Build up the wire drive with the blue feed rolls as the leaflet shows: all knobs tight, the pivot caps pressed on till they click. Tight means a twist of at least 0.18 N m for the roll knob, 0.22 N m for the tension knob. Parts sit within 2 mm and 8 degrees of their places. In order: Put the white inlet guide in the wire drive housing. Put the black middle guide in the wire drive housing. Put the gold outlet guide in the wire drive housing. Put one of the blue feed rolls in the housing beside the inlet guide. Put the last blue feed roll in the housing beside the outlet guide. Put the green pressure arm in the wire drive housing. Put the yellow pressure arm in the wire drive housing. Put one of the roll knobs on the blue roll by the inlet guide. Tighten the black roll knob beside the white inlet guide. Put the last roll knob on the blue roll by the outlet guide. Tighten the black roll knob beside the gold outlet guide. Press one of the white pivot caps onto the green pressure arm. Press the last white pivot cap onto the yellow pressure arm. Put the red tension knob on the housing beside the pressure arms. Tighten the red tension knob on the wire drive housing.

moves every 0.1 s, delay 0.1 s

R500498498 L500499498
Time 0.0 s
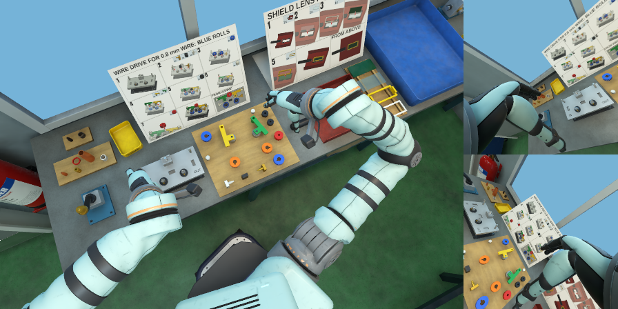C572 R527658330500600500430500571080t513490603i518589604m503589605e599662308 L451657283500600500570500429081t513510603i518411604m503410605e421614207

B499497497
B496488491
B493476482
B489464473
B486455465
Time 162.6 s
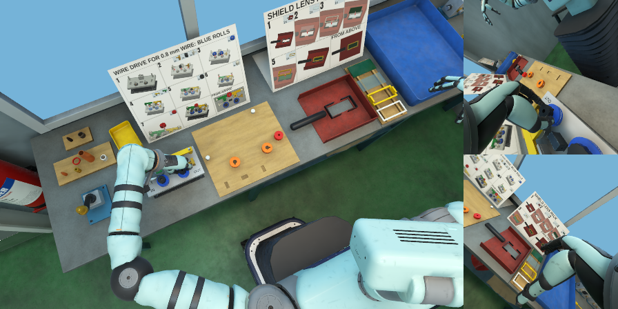C572 R632658339500600500458500591080t513490603i518589604m503589605e692662294 L456718310500600501404500473013t514477604i514441605m506463553e442667235

Lt500502500i500501500m500500501
L501498498t500503500i500501500m500501504
Lt499502500i499500500m500501506
L501498499t499502500m500501506
Lm499500505
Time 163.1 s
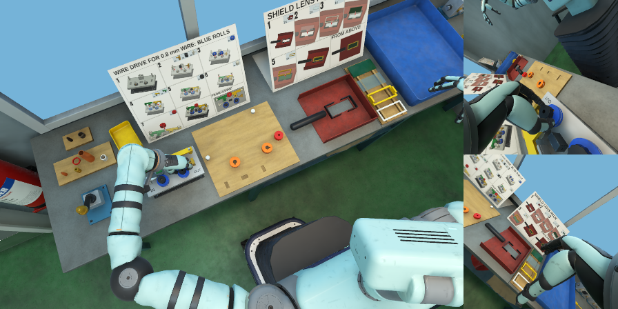C572 R632658339500600500458500591080t513490603i518589604m503589605e692662294 L456718310500600500404500472016t513480604i513441605m506464558e442667235

hold
hold
L500499498500486500500
L500499498500464500500m500500501
L500498498500450500500
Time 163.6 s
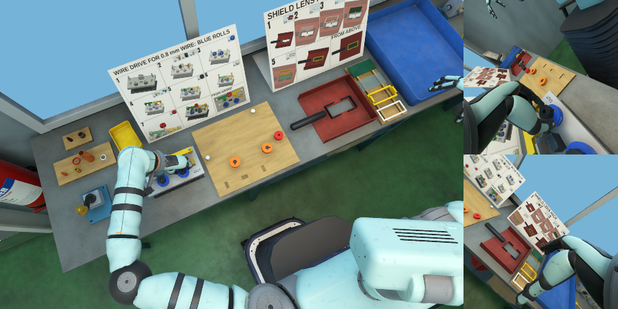C572 R631658339500600500458500591080t513490603i518589604m503589605e692662294 L456718310500600500410500457017t513481604i513440605m505464562e442667233

L500498498500446500500e500481467
L500498499501447500500
L501498499501449500500
L502498499501451500500
L501498500501452500500
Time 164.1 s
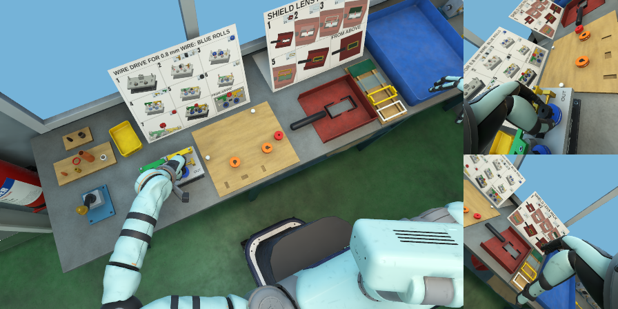C572 R632658339500600500458500591080t513490603i518589604m503589605e692662294 L456718310500600498485498401017t513481604i513440605m505464562e442658218

L500497500501452500500
L500497500501449500500
L500498500501447501500e504493532
L500498500500445502500
L500497500499445502500
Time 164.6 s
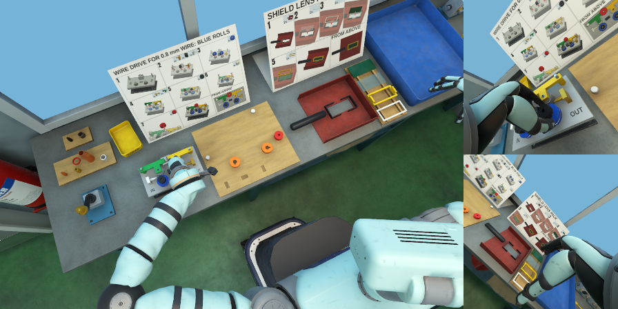C572 R631657339501600500458500591080t513490603i518589604m503589605e692662294 L456718310502600500572499431017t513481604i513440605m505464562e443654225

L501498500499446501500
L501498499500447501500
L501498499499455502500e525480542
L502499499498463501500e541458542
L500497499499467501500t500498500i500502500e554447540
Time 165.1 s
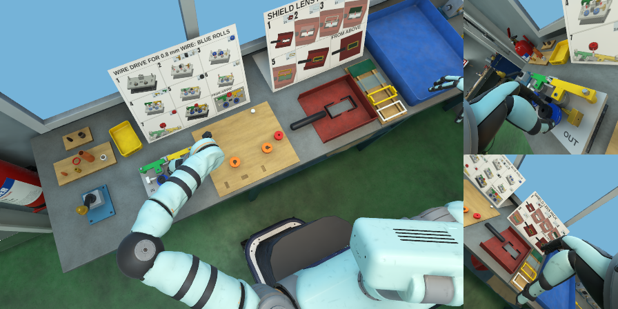C572 R631658339501600500458500591080t513490603i518589604m503589605e692662294 L457719310502600500599498516017t513481604i513440605m505464562e452647248

L498493499500478502500t500495500i500501500e540466526
L498494500i500499500e517488510
L498498499500498500500t500496500i500499500
Lt500496500
hold
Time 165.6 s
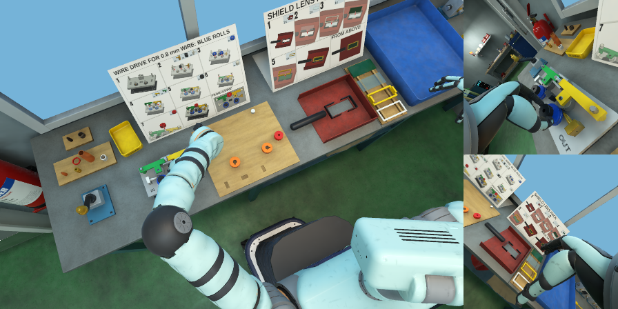C572 R632658339500600500458500591080t513490603i518589604m503589605e692662294 L456718310501600500591499541013t513477604i513439605m505464562e467632259

Lt500497499i500504499
Lt501492497i501510498m500500498
Lt501486496i502515497m500500497
Lt501485495i502514496
L499498498500503500500m500500497
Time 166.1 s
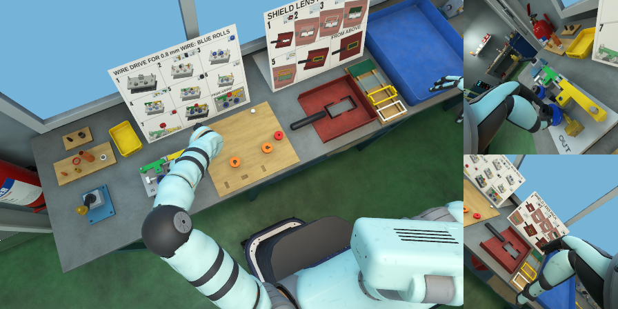C572 R632658339500600500458500591080t513490603i518589604m503589605e692662294 L456718310501600500591500541009t513475604i513444605m505464560e467632259

L499498499500521500500t502484495i502513496m500500497
L499499499501541500500
L499499498501551500500m500500497
L499499498501554500500
L500499499501555499500
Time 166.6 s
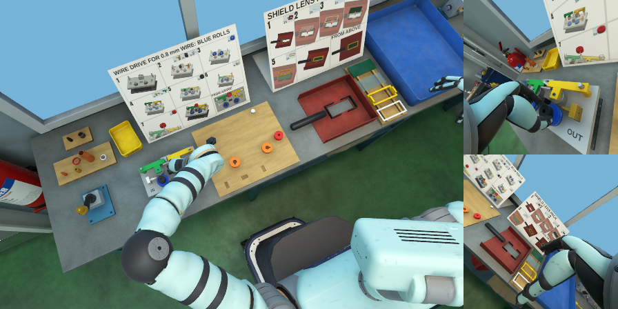C572 R632658339500600500458500591080t513490603i518589604m503589605e692662294 L456718310500600500598500480009t513475604i514444605m505464556e458634248

L500499499500554499500m500499498
L500499499501554500500
L500499499501554499500e488514462
L500499499500550499500
L501499500501546499500
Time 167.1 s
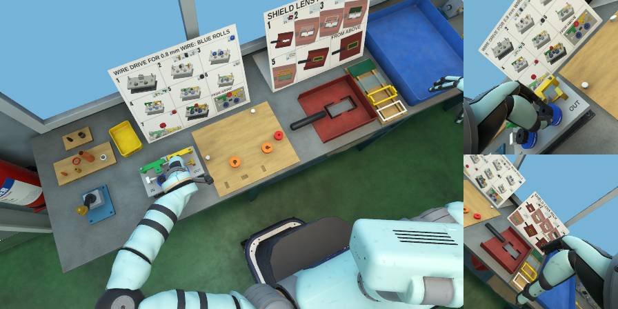C572 R631657339500600500458500591080t513490603i518589604m503589605e692662294 L456718310500600499535499406009t513475604i514443605m505463554e446643224

L501499500501544499500e493518491
L500499500501543500500e491526497
L500499500501544499500
L501499500500548499500
L501499500500552499500
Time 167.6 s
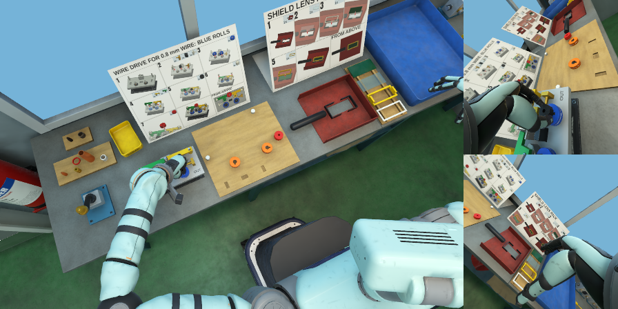C572 R631657339500600500458500591080t513490603i518589604m503589605e692662294 L456718310500600499454499411009t513475604i514443605m505463554e443653220

Re500500500 L502499500501553499500e499525533
L502499500501550499500t501488497i501511497m500499499e501530535
L502499499500533500500t500495499i500504499m500500499e501526527
L502499499499515500500t499500500i500499500m500501500
L502499498499503500500t499501500i500498500m500501501
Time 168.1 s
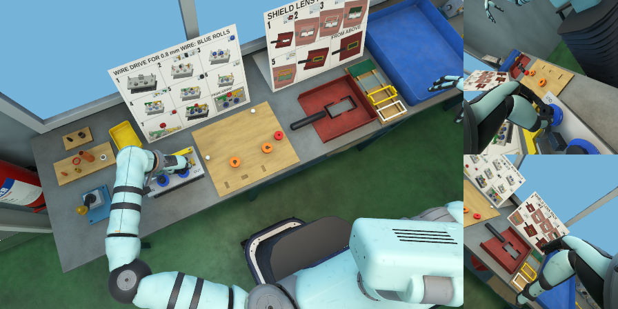C572 R631658339501600500458500591080t513490603i518589604m503589605e692662294 L456718310501600501405501470010t514476604i513443605m505462553e442666234

L502499499499496501500t500501500i501498500e500503498
L501499499499479501500
L500500499500460500500
L500500498500450500500t500499499i500502500
L500498498500447500500
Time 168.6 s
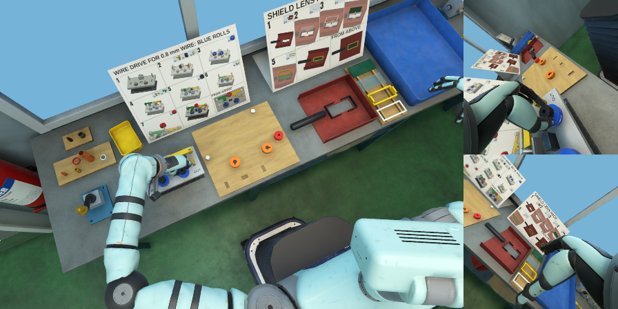C572 R631658339500600500458500591080t513490603i518589604m503589605e692661294 L456718310500600500424500435014t513478605i514441605m505463554e441665228

L501498498500448500500
L501499499500450500500
L501499499501450500500
L501498499501451500500
L500498499501450500500
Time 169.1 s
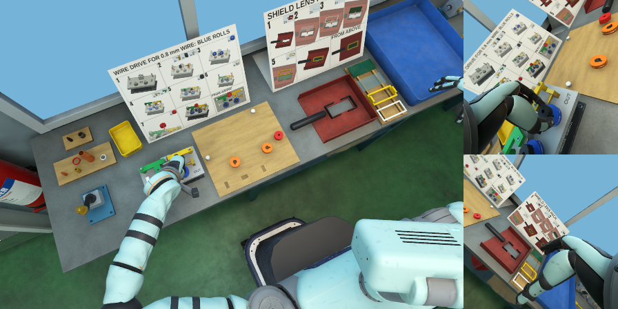C572 R632658339500600500458500591080t513490603i518589604m503589605e692661294 L456718310501600499509499400013t513478604i514442605m505463554e442657217

L500498499500447501500e503494527
L500498499500446501500
L500498500500445502500i499502499
L500498499499445502500e515486550
L500498499499446501500i499503499
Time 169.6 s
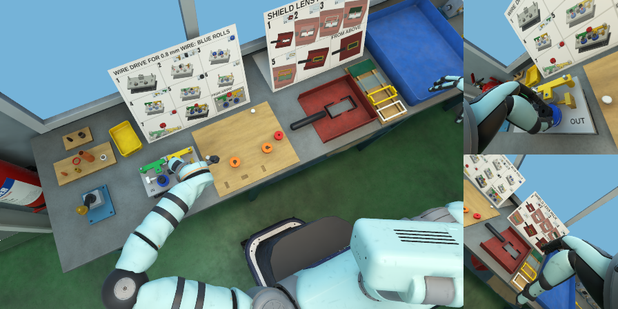C572 R631658339500600500458500591080t513490603i518589604m503589605e692662294 L456718310502600501589498454012t513478604i513442605m505463554e444654231

L500497499499451501500i500502500e523480544
L501498499498460501500e527474538
L502499498498467501500i501502500e540459538
L500498498499472501500t500498500i500502500m500500508e547455534
L499494498500482501500t500492499i501509499m500500507e534472522
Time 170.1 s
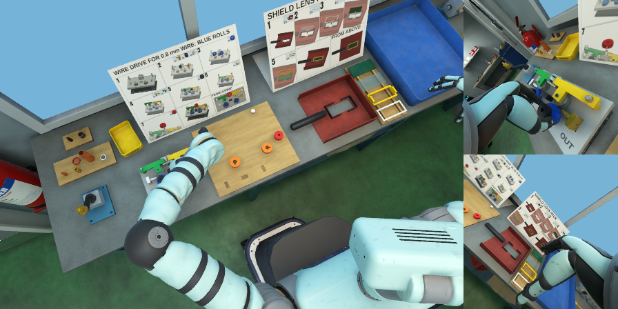C572 R631657339501600500458500591080t513490603i518589604m503589605e692662294 L457719310501600500595499530013t513478604i513441605m505463554e458640253

L499495499500492501500t501487497i502514497m500500502e516489510
Lt500489497i501512497m500500497
Lt500488497i501515496m500500497
Lt501487496m500500497
Lt501486496i502514496
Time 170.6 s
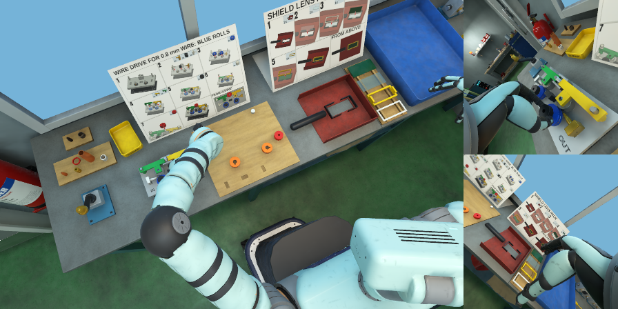C572 R632658339500600500458500591080t513490603i518589604m503589605e692662294 L456718310501600500591499541010t513476604i513444605m505464556e467633259

Lt501485496m500500498
Lm500500498
Lt501485495i502515495m500499498
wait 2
L499498498500523500500
L499498498500545500500
L499498498501553500500
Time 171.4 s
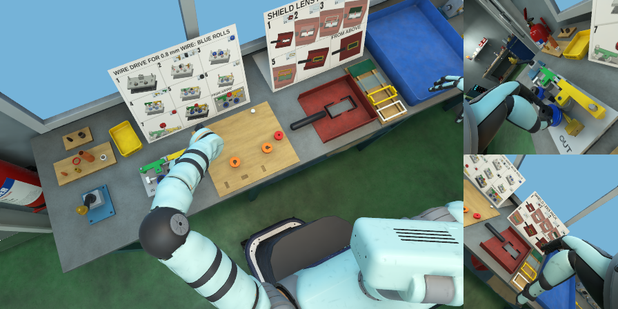C572 R632658339500600500458500591080t513490603i518589604m503589605e692662294 L456718310501600500596500528010t513476604i512444605m505463553e465633256

L499498498501554500500
L499498499501555500500
L500498499501555500500
L500498499501554500500
L500499499500554499500
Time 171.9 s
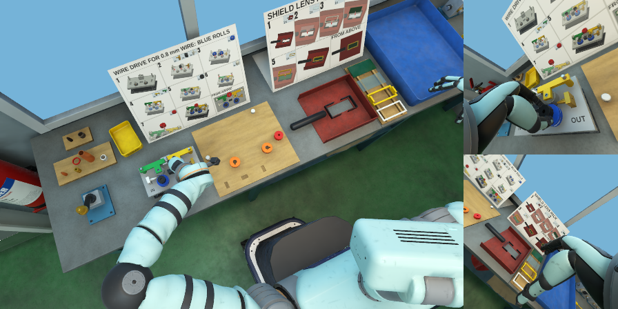C572 R631658339500600500458500591080t513490603i518589604m503589605e692662294 L456718310500600500574500433010t513476604i512444605m505463553e449641232

L500499498500550499500e494509475
L500498499501546499500
L500498499501544499500e493518490
L499498499501543499500e491526496
L499499499501544499500
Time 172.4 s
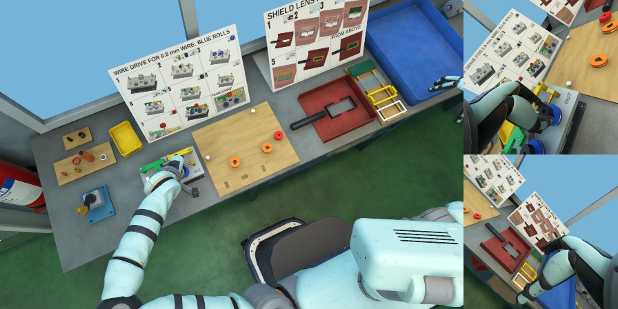C572 R632658339500600500458500591080t513490603i518589604m503589605e692662294 L456718310500600498492498400010t513475604i512444605m505463553e444648219

L500498499501548499500
L501498499501552499500
Re500500500 L501498500501553499500e499526534
L501498500500549499500t500490497i502512497e501531536
L501498499500531499500t500496499i501504499
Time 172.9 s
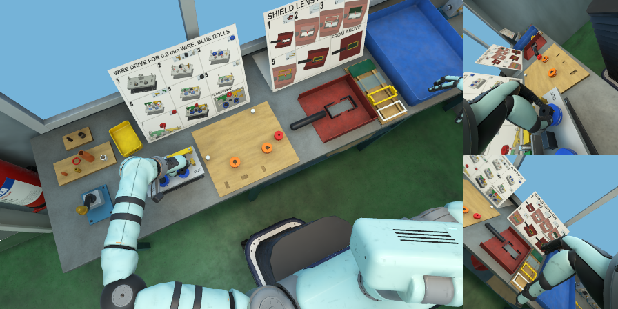C572 R631658339500600500458500591080t513490603i518589604m503589605e692662294 L456718310499600500416499446009t513475604i512444605m505463553e442660229

L501498499500513499500t500501500i500499500e501513513
L501498498500502500500t500501500i500499500
L501499498500494500500t500501500i500498500
L501499499499477500500t500502500i500498500
L500499499499459500500
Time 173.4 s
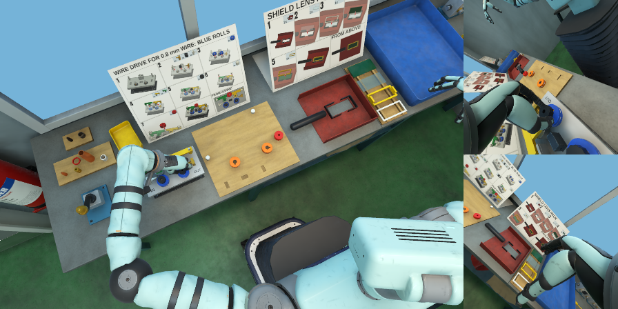C572 R632658339500600500458500591080t513490603i518589604m503589605e692662294 L456718310500600501405501468013t514477604i512441605m505463553e442667234

L500499498500449500500i500500499
L500498498501447500500t500502500i500501500m500501502
L501498499501448500500i500500501m500500505
L501498499500450500500i500500501m500501505
L501498499500450500500t499501500m500500504
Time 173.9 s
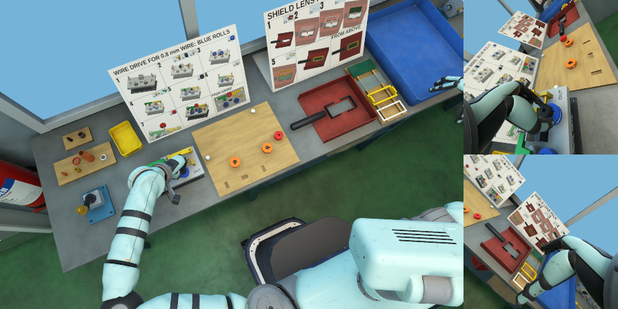C572 R632657339500600500458500591080t513490603i518589604m503589605e692662294 L456718310500600499465499406015t513480604i512440605m505463555e441660218

L502499500501450500500m500501503
L501498500502449500500m500500502
L500498500501447501500m500500502
L500498500500446501500t500501501m500500502e505494538
L500498500500445501500m500500502
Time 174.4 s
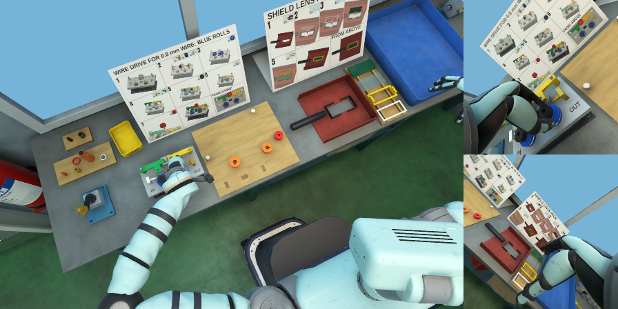C572 R631658339500600500458500591080t513490603i518589604m503589605e692662294 L456718310502600499556499417016t513480604i512440606m505464560e442656223

L500498499500445501500e515486549
L501498499499446502500
L500497499499451502500e523480544
L502499499498460501500e530471540
L502500499498465500500e547452541
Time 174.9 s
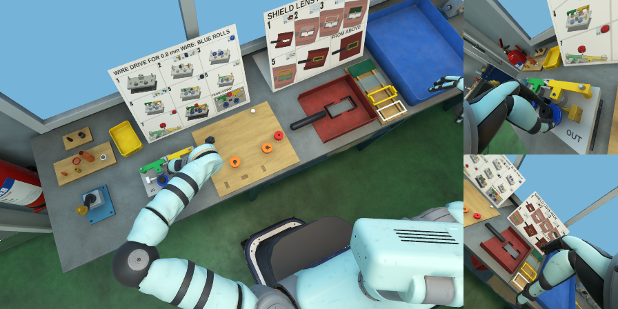C572 R632658339500600500458500591080t513490603i518589604m503589605e692662294 L456718310501600501600499502017t513481605i512440606m505464562e450648246

L499496499499472501500t500494500i500507500e550454535
L497493499500484502500i500503500e530476518
Lt500494500e511493507
Lt500495499
L498498498500508500500i501509498
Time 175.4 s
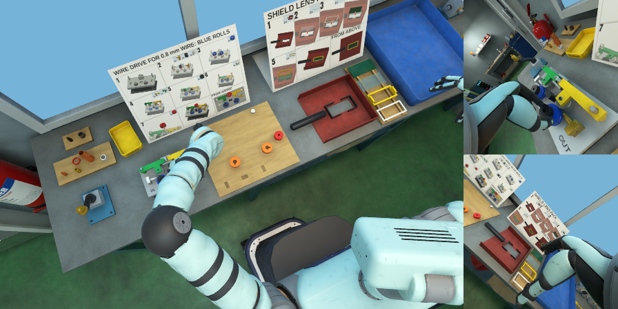C572 R632658339500600500458500591080t513490603i518589604m503589605e692662294 L456718310500600500591500541011t513477605i512442606m505464562e467633259

L499499499500529500500t501489496i502514496m500499498
L499499499501547500500t501483494i503519494m500500497
L500499498501554500500t501482494
L500499498501554500500m500500497
L500498499501554499500
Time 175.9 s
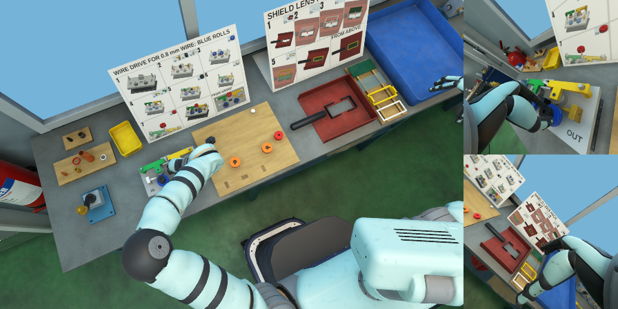C572 R632658339500600500458500591080t513490603i518589604m503589605e692662294 L456718310500600500598500482009t513476604i513445605m505464559e457635246

L500498499500554499500t501483495m500500497
L500499498501554500500
L500499498501553499500e490512465
L500499498500549499500m500500498
L500499499501545499500e495511487
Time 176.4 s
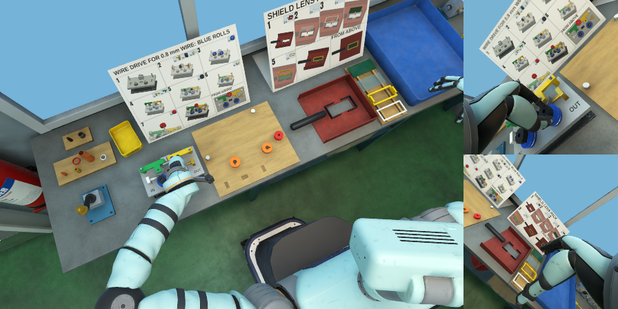C572 R631658339500600500458500591080t513490603i518589604m503589605e692662294 L456718310500600499537499407009t513476604i513445606m505464556e446644223

L499499499501543499500e492522492
L499499499501543499500m500499498e491527499
L499499499500545499500
L500499499500549499500
L501499499501553498500
